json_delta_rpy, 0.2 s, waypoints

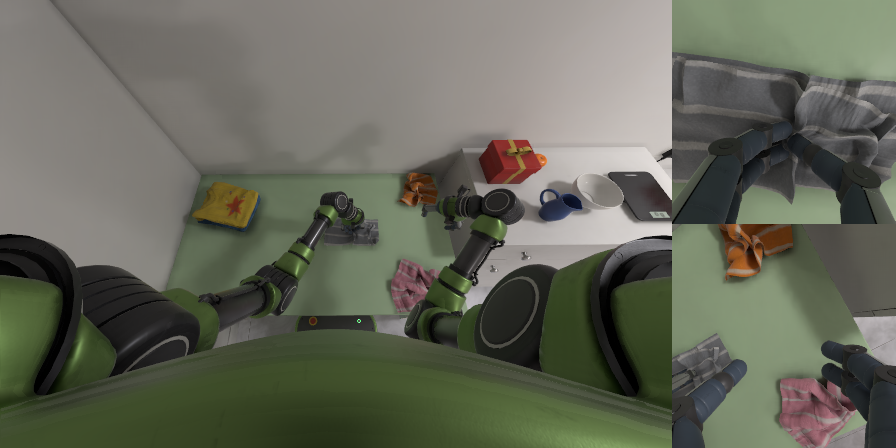R 446 -349 993, 20 -2 -98, -42 -90 -7, 69, tips 0 -44 146, 12 42 147, -12 43 147. L 492 -65 801, 0 0 -100, -3 -100 0, 0, tips 0 11 145, 12 -1 146, -12 -2 146. Base. Head 0 64. Camera 95 -1 1683, 43 0 -90, 0 -100 0

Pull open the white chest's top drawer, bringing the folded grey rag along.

{"right": {"position": {"x": -0.1, "y": 0.0, "z": 0.1}, "thumb": {"thumb_x": 0.0, "thumb_y": -0.3, "thumb_z": 0.0}, "index": {"index_x": 0.0, "index_y": 0.4, "index_z": 0.0}, "middle": {"middle_x": 0.0, "middle_y": 0.4, "middle_z": 0.0}}, "left": {"position": {"x": 0.0, "y": 0.3, "z": 19.2}, "thumb": {"thumb_x": 0.0, "thumb_y": -17.5, "thumb_z": -8.7}, "index": {"index_x": 0.0, "index_y": 13.6, "index_z": -6.7}, "middle": {"middle_x": 0.0, "middle_y": 12.8, "middle_z": -6.9}}, "base": {"forward": 0.2, "left": 0.0, "turn_left": 0.0}}
